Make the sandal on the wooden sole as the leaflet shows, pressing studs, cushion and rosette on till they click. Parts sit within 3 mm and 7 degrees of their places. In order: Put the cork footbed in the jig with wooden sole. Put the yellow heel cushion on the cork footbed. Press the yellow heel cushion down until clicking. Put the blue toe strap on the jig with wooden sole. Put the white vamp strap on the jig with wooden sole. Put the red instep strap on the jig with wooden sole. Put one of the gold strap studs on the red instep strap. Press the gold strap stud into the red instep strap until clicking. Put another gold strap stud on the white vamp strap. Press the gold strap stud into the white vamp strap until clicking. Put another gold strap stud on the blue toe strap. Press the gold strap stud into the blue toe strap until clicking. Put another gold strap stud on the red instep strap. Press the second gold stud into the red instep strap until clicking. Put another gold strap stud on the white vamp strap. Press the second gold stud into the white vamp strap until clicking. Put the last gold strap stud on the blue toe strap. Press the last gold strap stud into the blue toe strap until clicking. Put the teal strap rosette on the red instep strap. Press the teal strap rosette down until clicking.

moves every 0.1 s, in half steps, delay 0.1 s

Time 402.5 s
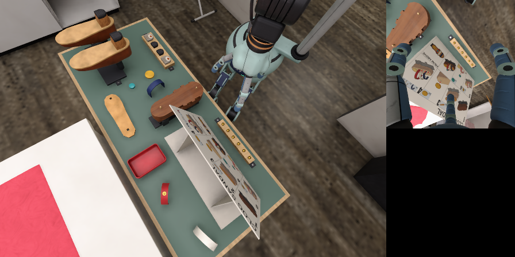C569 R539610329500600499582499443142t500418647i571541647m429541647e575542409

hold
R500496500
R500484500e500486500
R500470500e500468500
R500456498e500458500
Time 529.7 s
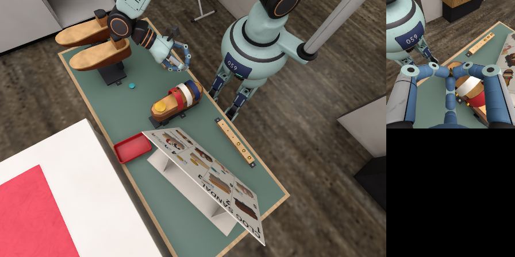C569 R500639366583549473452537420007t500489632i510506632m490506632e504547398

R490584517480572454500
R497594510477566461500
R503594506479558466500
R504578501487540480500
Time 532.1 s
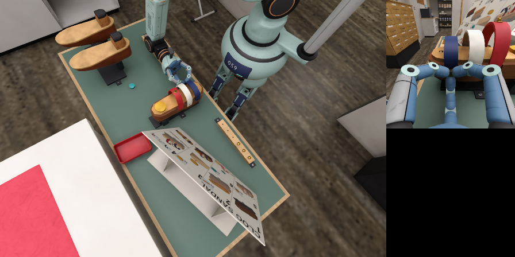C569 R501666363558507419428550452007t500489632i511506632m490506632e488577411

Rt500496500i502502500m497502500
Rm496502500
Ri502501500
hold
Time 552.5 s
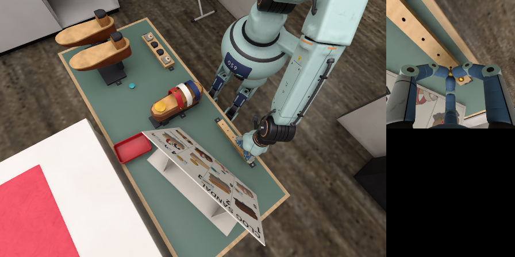C569 R565674296499600502583501444008t500489632i510505632m489506632e568540346

R442468536544474512500
R418478551563464518500t500505497i494497496m507496495
R405482559572462523500i493497496
R402484564578462524500t500506496i492497495m508495494
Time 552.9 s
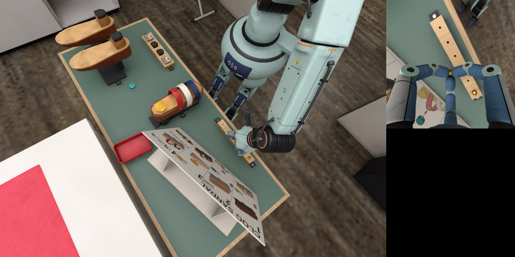C569 R548668307483590540591529472008t500489632i510505632m489506632e565547342

R402486566578464526500
R402488566579468530500
R402490566579472532500
R404492565577476532500
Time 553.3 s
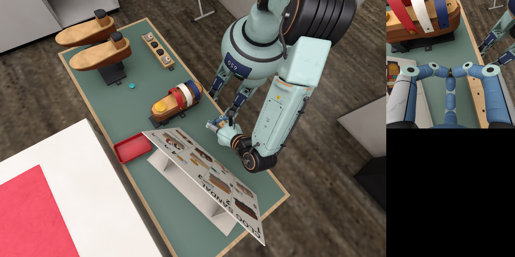C569 R526663323455550575585550518007t500489632i510506632m489506632e561566332

R409496562571480531500
R432508547554486525500
R462526529532492516500
R485528512515494508500
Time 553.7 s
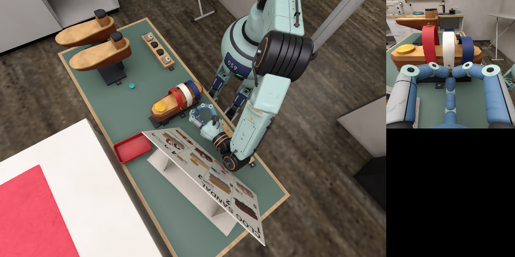C569 R511664334443509581573550546007t500489632i510506632m489506632e555584329

R495514505
hold
hold
hold
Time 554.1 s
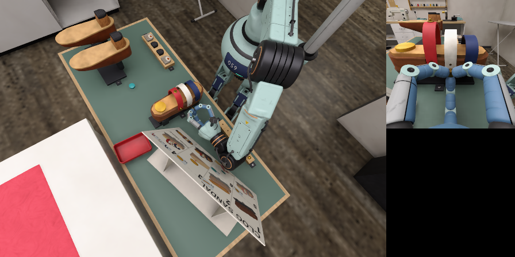C569 R510666334441507581572550548007t500489632i510506632m489506632e555587328

R495500507
R490498515
R490500515
R493504509
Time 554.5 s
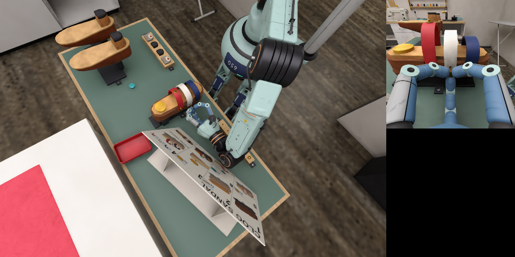C569 R508665337441507581572550548007t500489632i510506632m489506632e554585329

R495504505
R497500504
R497500506
R497502506
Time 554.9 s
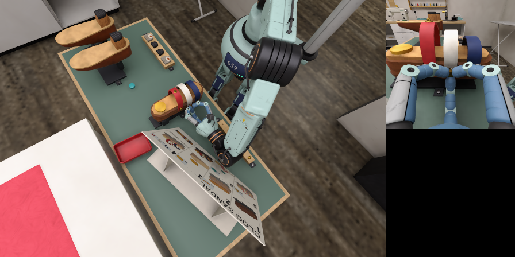C569 R507666338441507580572550548007t500489632i510506632m489506632e553585329

hold
R498500502t500504498i494497497m507496495
Rt500503498i496497497m506497496
R500500500i495497497
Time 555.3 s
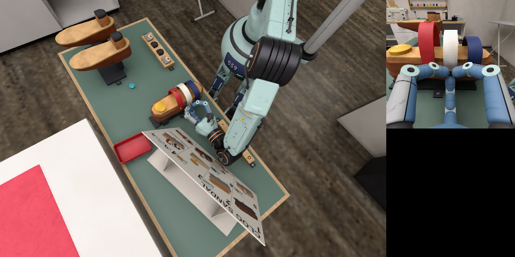C569 R507666338441507581572550548007t500489632i510506632m490505632e553585329

hold
R496502503
R495502507t500503498i496498497m504498497
Rt500501499i499499499m501499499
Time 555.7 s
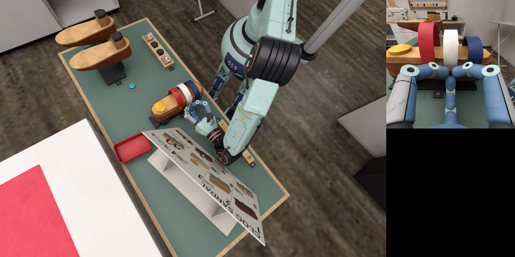C569 R507666338441507580572550548007t500489632i510506632m490506632e553585329

Rt500499500i501500500m499501500
Rt500497500i503501500m497502500
Rt500496501i503502501
hold
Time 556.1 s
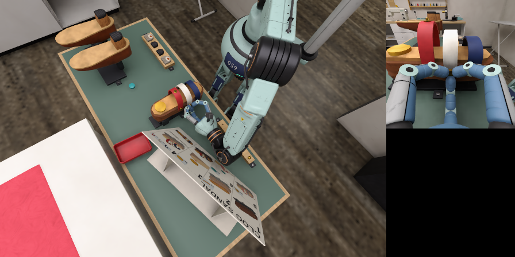C569 R507666339441507581572550548012t500486632i512507632m488507632e552585329

hold
R505500493i501501500
R510500487t500505501i496498501m503498501
R509500491t500505500
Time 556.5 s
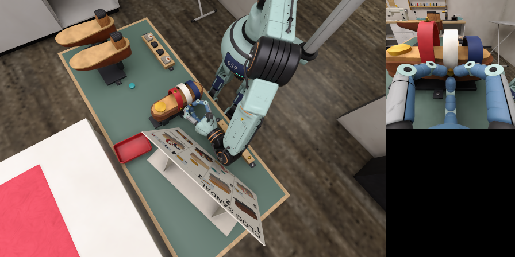C569 R508666338441507581572550548013t500486633i513508632m488507632e553586329

Rt500505500i496497500m504498501
Rt500505500i495497500m504497500
Rt500504500i495497500m505497500
R500500498t500505500i495497500m505497500
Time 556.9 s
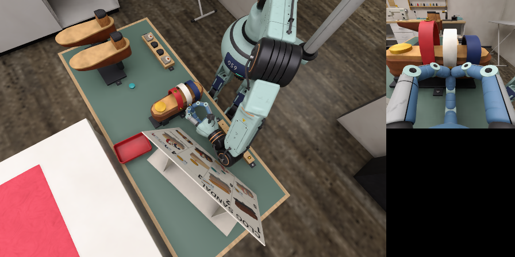C569 R508666337441507581572550548001t500492633i507504633m492505633e553586329

R498500500t500501499i499499499m501499499
R493500509t500502498i497498497m503498497
R486500518
R483500522t500503498i495497497m504498497
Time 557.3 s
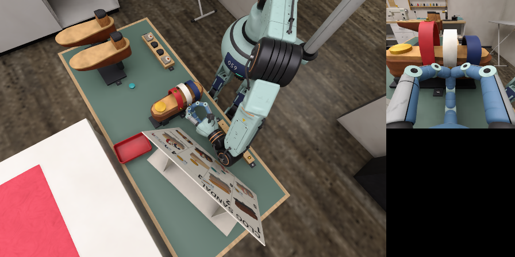C569 R508666338441507580571550548000t500493632i507504632m492504632e553585329

R478500529i495497497m505497497
R472502536
R469502540
R471502540
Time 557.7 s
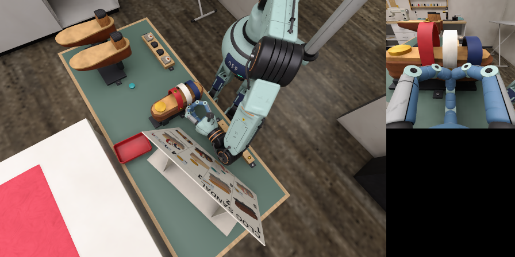C569 R507666339440507580571551549000t500494628i507505629m493504629e552584329

R471502538
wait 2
R486502518500502498500
R503502496497502496500i495496501m504498501
R527502472489504493500t500498502i498498501m501500501
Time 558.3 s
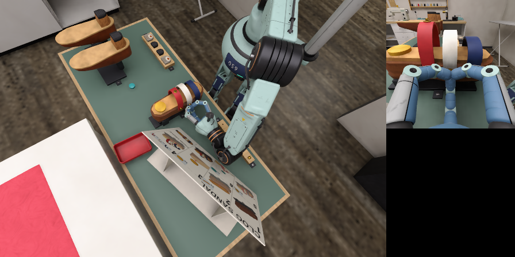C569 R507666338441507580572550548000t500494630i507505630m493504630e553584329

R552500449476506487500t500493502i504502501m495503501
R578498431460508475500t500489502i509504501m492505501
R593498425445510465500t500491501i509505501
R597498427436512462500i506503501m495503501
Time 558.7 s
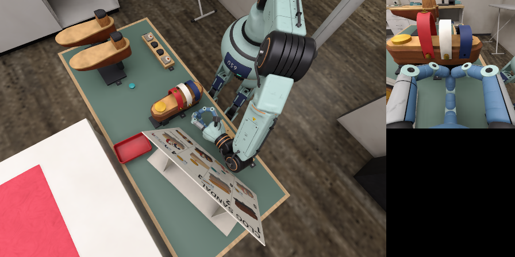C569 R520667327448533578581549533013t500485633i512507632m488507632e561573330

R597498427436514462500
R597498425436516462500
R599500424433516465500
R599502428431518469500
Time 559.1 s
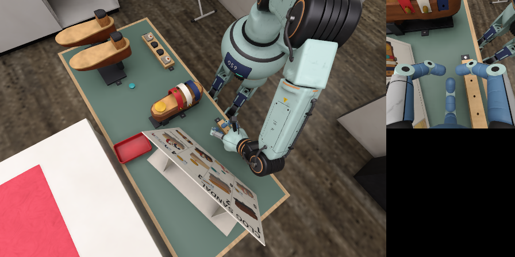C569 R542668309470578555594534504020t500482632i516509633m484509633e567554337

R599502428431520469500
R594504431436520470500
R585510438442518473500
R555522460461512483500
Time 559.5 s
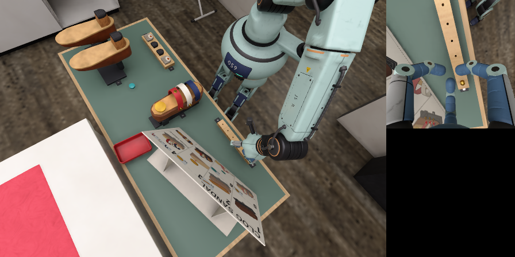C569 R564669292493599514597509480020t500482632i516509633m484509633e570542344

R526532480481506490500
R507524493491502495500
hold
hold
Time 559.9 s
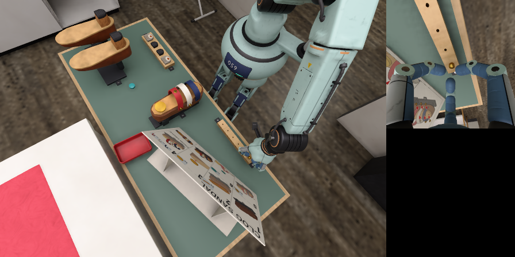C569 R570674288499600500597500475020t500482632i516509633m484509633e570543344

hold
R504520499
R506536497502502500500
R506536497
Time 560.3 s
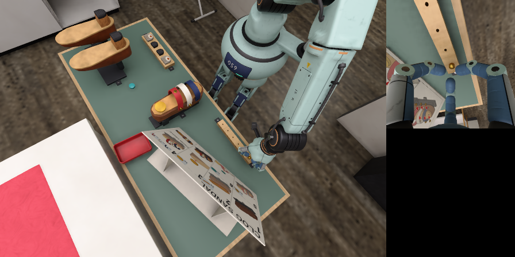C569 R570677288500600500597500475020t500482632i516509633m484509633e571546342

R502526500
R500514502
hold
hold
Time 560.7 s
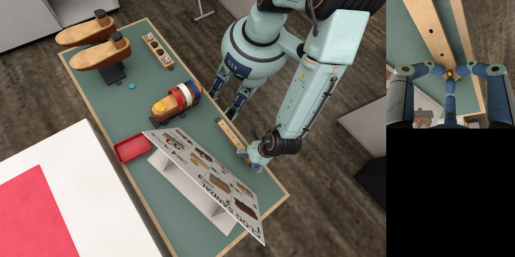C569 R571681288500600500597500474020t500482632i516509633m484509633e571548340

Rt500505500i495498500m504498500
hold
Rt500505500i495498500m504498500
Rt500504500i495497500m504498500
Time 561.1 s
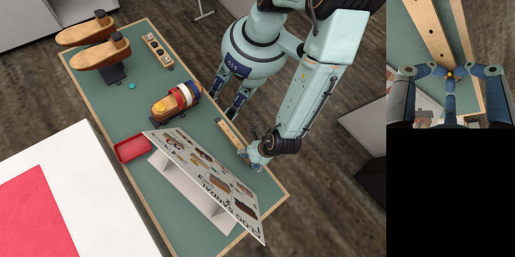C569 R571681288500600500597500474012t500487633i511507633m488507633e571548340

Rt500502500i496497500m502499500
Rt500500499i499499499m501499499
Rt500502498i497498497m504497497
Rt500505496i494496494m507496494
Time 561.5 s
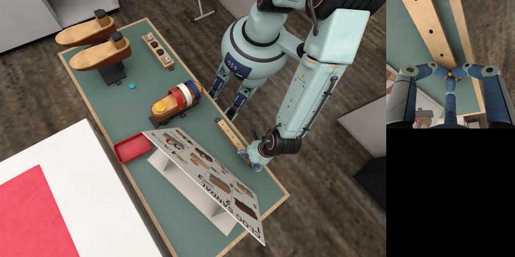C569 R571681288500600500597500474009t500487632i510506633m489507632e571548340

Rt500507496i492495494m509495494
hold
hold
R500494500t500505497
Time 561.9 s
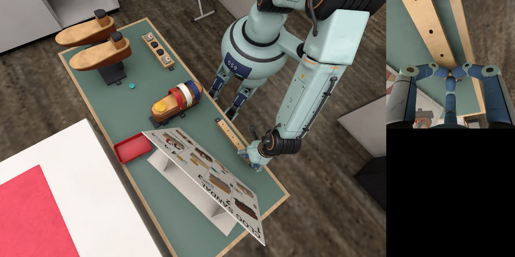C569 R571681288500600500597500474007t500488632i509505632m489506632e571548340

R500488500
R500482500
R500476500
R497466504502498502500
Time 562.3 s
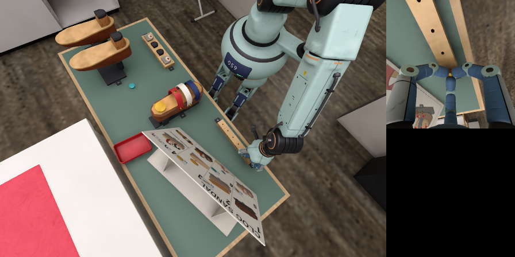C569 R571677288500600500597500474007t500488632i509505632m490506632e571546342

R489460511508498503500
R468464531527494508500
R444474550547488516500
R430482564559484522500
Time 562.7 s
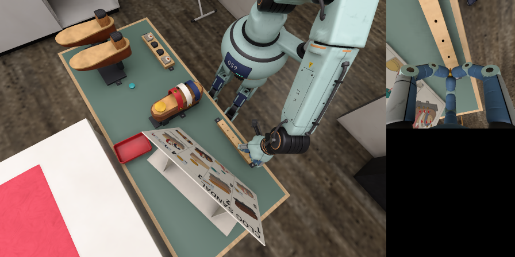C569 R564670295493598519597511480007t500488632i509505632m490506632e570544343

R423486573564482526500
R419488577566482528500
R419488577566484529500
R419490577567484533500
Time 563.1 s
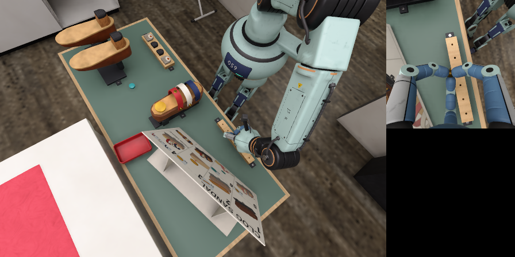C569 R546666313471575559594533504007t500488632i509505632m490506632e568556336

R422492579565484536500
R422492579564486538500
R422492579562486540500
R425496575557486537500
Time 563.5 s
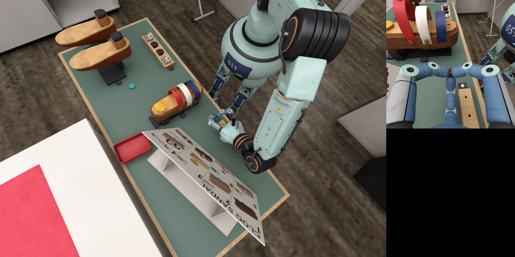C569 R528663331449530581581548533007t500488632i509505632m490506632e564572330

R436504565549488532500
R459518542531492522500
R481528521516494512500
R495520507
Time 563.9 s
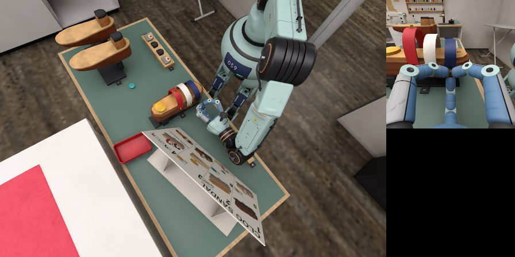C569 R518665340442501581570551550007t500488632i509505632m490506632e559586327

R500508502
R500502500
Ri492497495m507494495
R500500502
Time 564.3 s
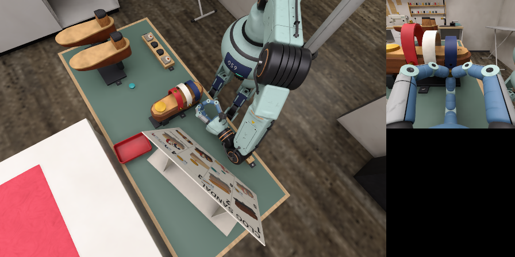C569 R518666341441500581570551551007t500488632i509505632m489506632e559587327

R497498506
R493496511
R492498513
R493502511
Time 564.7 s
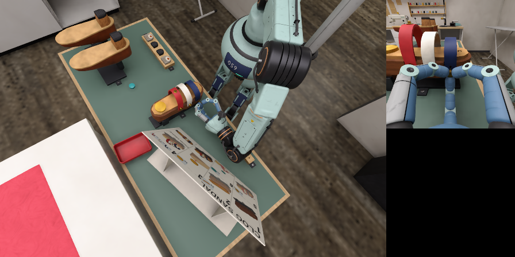C569 R517666343441500581570551551007t500488632i509506632m489505632e558586328

R495504507
R497500504i493495495m508495494
R497500504
R495500505
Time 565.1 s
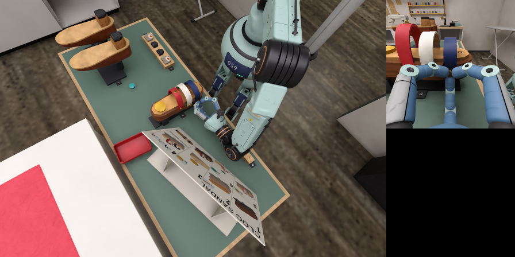C569 R516666344441500581570551551007t500488632i509506632m489505632e557585328

hold
hold
hold
R497500504
R495500507t500504497i495496496m507497495
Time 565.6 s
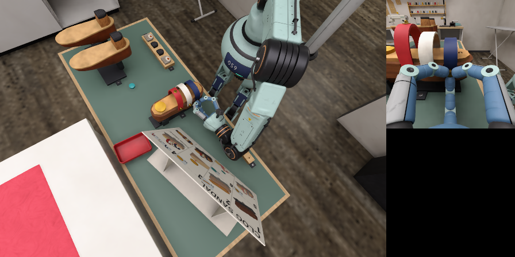C569 R515666345441500581570551551007t500488632i509506632m489505632e557585328

Rt500501499i498499499m502499499
Rt500499500i501501500m499500500
Rt500497500i503502500m497501500
Rt500497500m497501500
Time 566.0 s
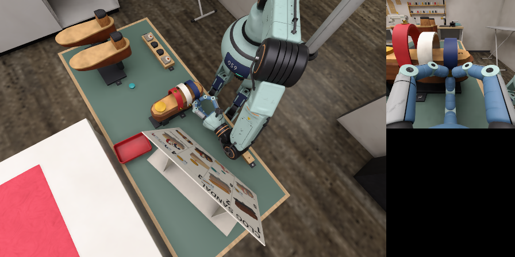C569 R515666345441500581570551551010t500487632i510506632m488506632e556585328

Rm498501500
Ri502501500
R505500493m500501500
R511502489t500505500i497497500m505499500
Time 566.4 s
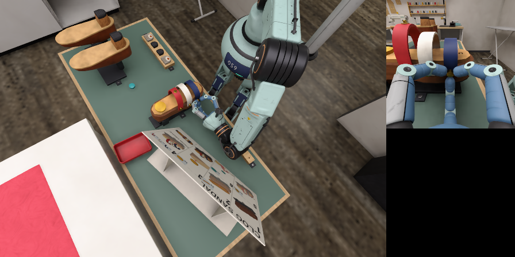C569 R515666345441500581570551551015t500484632i512508632m486507632e557585328

R507502491i497497500
Ri496498500m504498500
Rt500504500i496498500m504497500
Rt500504500i496498500m504497500
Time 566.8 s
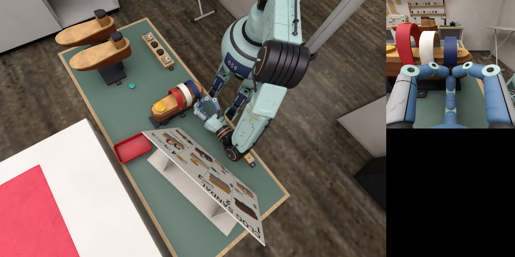C569 R516666344441500581570551551006t500489632i509505632m490506632e558586328

Rt500504500i496498500m504497500
R500500502t500504500i496498500m504498500
R495500509t500501499i498499498m503499498
R488500516t500503498i496498497m504498497
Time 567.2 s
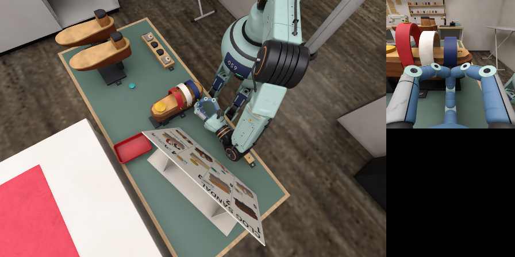C569 R516666344441500581570551551000t500493633i507504633m493504634e557586328

R483500522t500504497i495497496m506497496
R478500529i494496497
R474500536
R471500540t500503500
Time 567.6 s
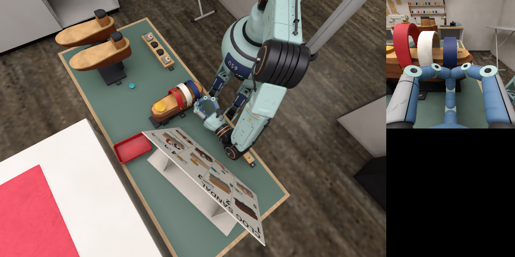C569 R515666345441500580569551551000t500493630i507505631m493504631e557585328

R471500540
hold
hold
R485500520
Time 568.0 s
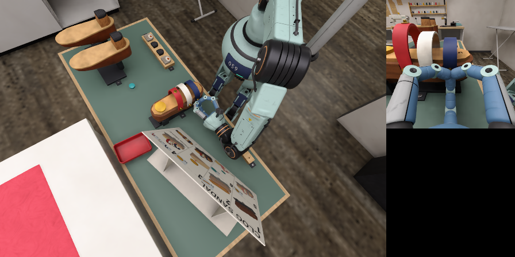C569 R515666345440500580569551551000t500493629i508505629m492504630e556584328

R498498500500504498500i494496500m506497500
R506488487494512497500t500493508i503502506m497502506
R510474481487524496500t500472514i522512513m478513513
R506452483475546493500t500464514i537521513m467519512
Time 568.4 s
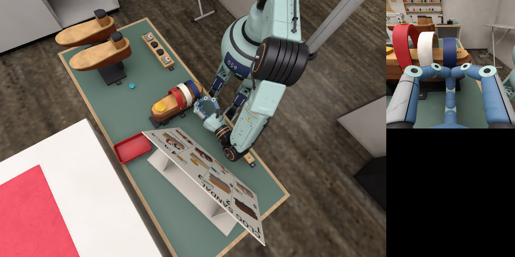C569 R517664343448505586575552542013t500484638i512507637m488507638e556583329

R499434492462566491500t500464508i533519509m467519509
R492424499456576490500
R492424503454578490500
R492426503453580494500
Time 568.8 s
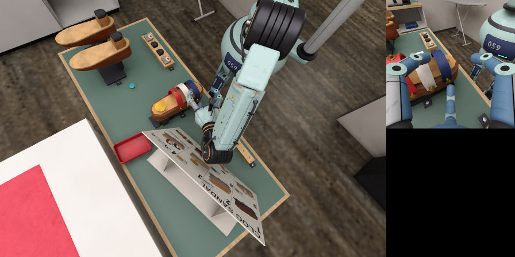C569 R518649342499536593585550482086t500449647i544525646m456526647e542564339

R492428503453580498500
R488442498456580500500t500499500
R480460488456580502500
R469484478456580506500
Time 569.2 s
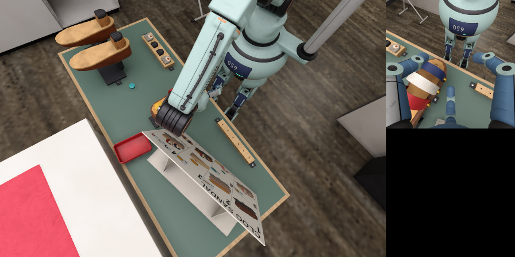C569 R516638340547564560555532423088t500448647i545526646m455526647e531546358

R462504469459580508500
R459516463457582508500
R458524459457580508500
R453528454463572507500
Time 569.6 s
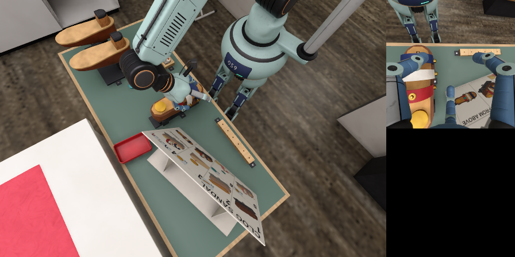C569 R508640330562578503499505400088t500448647i545526646m455526647e523539372

R448532444467564508500
R441538435475552507500
R438540430482538504500
R453540434488524504500
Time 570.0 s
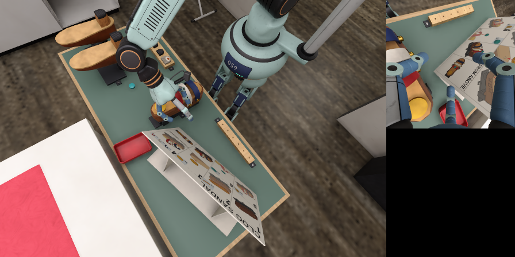C569 R495648316553578465461486409088t500448647i545526646m455526647e518543375

R475534445492516503500
R503528459494510503500
R522524469
R533520473
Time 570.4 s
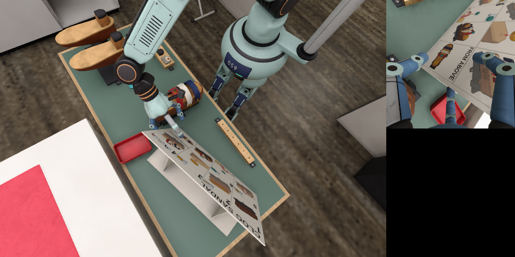C569 R493654306548577458454482413088t500448647i545526646m455526647e516548371

R534518479
R523510489
hold
hold
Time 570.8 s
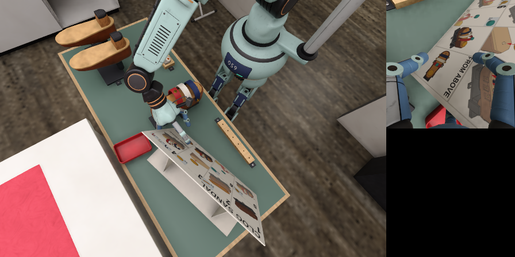C569 R498656303548577458454482413088t500448647i545526646m455526647e518548369

hold
R511502511
R523502521
R525500525
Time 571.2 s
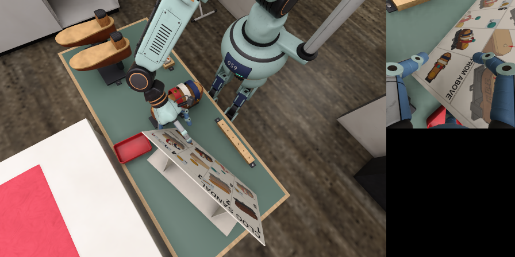C569 R501657305548577458454482413088t500448647i545526646m455526647e519546370

R525500525
R527500525
R527500525
R525500525
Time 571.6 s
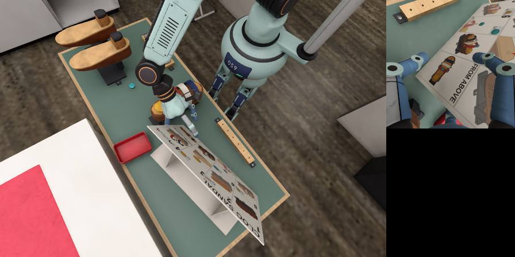C569 R506657311548577458454481413089t500448647i545526646m454526647e521542372

R525500525m501499500
R527500525
R523502521
R507500507
